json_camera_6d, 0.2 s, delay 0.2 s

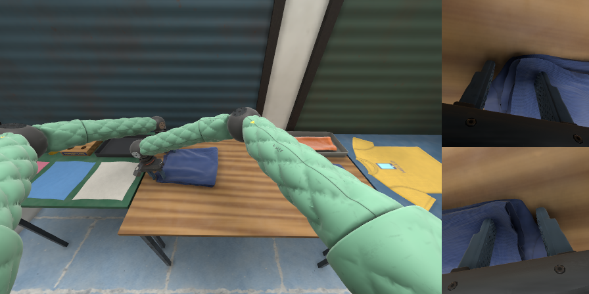R -340 165 863, 15 75 65, -99 7 14, 49. L -329 26 1019, 14 75 65, 99 -6 -14, 49. Base. Head 0 41. Camera 1517, 0 -75 -67
{"right": {"position": [-0.340, 0.165, 0.863], "rotation": [-0.060, 0.661, -0.748, -0.987, 0.073, 0.143], "gripper": 0.049}, "left": {"position": [-0.329, 0.026, 1.019], "rotation": [0.064, -0.664, 0.745, 0.988, -0.063, -0.141], "gripper": 0.049}, "base": [0.000, 0.000, 0.000], "head": [0.002, 0.719]}

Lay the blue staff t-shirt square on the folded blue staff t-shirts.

{"right": {"position": [-0.333, 0.167, 0.863], "rotation": [-0.060, 0.657, -0.752, -0.975, 0.123, 0.185], "gripper": 0.032}, "left": {"position": [-0.322, 0.027, 1.019], "rotation": [0.064, -0.665, 0.745, 0.979, -0.103, -0.175], "gripper": 0.032}, "base": [0.000, 0.000, 0.000], "head": [0.002, 0.718]}
